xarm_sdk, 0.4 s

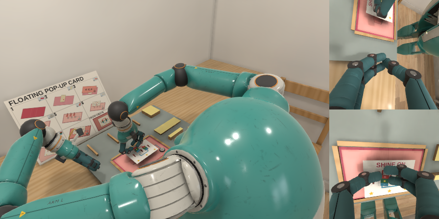R 412 49 902, 10 -23 -97, 10 -96 24, 6, tips 0 -13 129, 12 7 130, -12 15 131. L 399 230 948, -37 -49 -79, -91 0 42, 0, tips 0 5 145, 12 -4 146, -12 -4 146. Base. Camera -159 411 1528, 60 -58 -55, -71 -70 -3
right.set_servo_cartesian([411.7, 49.1, 902.3, 165.8, -4.4, 6.8])
right.set_gripper_position(42)
right.move_thumb(0.0, -12.5, 129.3)
right.move_index(11.5, 7.2, 129.8)
right.move_middle(-11.5, 14.6, 130.5)
left.set_servo_cartesian([399.2, 229.8, 948.0, 151.9, -26.6, -76.5])
left.set_gripper_position(0)
left.move_thumb(0.0, 4.8, 145.3)
left.move_index(11.5, -4.4, 146.3)
left.move_middle(-11.5, -4.3, 146.1)
base.move(0.0, 0.0, 0.0)

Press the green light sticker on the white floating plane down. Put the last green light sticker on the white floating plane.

right.set_servo_cartesian([406.6, 51.9, 892.0, 165.6, -8.3, 7.6])
right.set_gripper_position(0)
right.move_thumb(0.0, -5.4, 125.2)
right.move_index(11.5, 3.1, 127.7)
right.move_middle(-11.5, 9.6, 129.5)
left.set_servo_cartesian([399.2, 229.7, 947.9, 151.8, -26.6, -76.5])
left.move_thumb(0.0, 2.4, 144.5)
left.move_index(11.5, -3.2, 146.1)
left.move_middle(-11.5, -3.4, 145.8)
base.move(-0.2, 0.0, 0.0)
